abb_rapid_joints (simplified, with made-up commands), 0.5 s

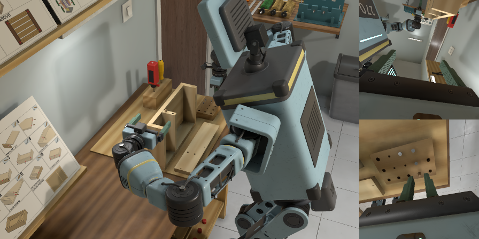R joints 116 87 -109 129 -101 77 -135, 337 -400 82, 1 0 -100, -2 -100 0, 24. L joints 120 83 -104 119 2 55 81, 384 215 331, -2 -100 -1, 100 -2 0, 105. Torso joints 438. Base. Camera -193 1407 1281, 30 -76 -58, -93 -37 0
T_ROB_R: MoveAbsJ [115.6,87.1,-109.4,129.5,-101.2,76.9,-135.1], v10, fine, tool0;
T_ROB_R: g_MoveTo 24.0;
T_ROB_L: MoveAbsJ [119.6,82.9,-104.3,119.1,1.6,55.1,81.3], v10, fine, tool0;
T_ROB_L: g_MoveTo 105.0;
Set_torso [437.6];
Set_base [0.0,0.0,0.0];

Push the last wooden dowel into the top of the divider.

T_ROB_R: MoveAbsJ [112.0,85.7,-111.2,127.9,-104.6,72.6,-134.2], v60, fine, tool0;
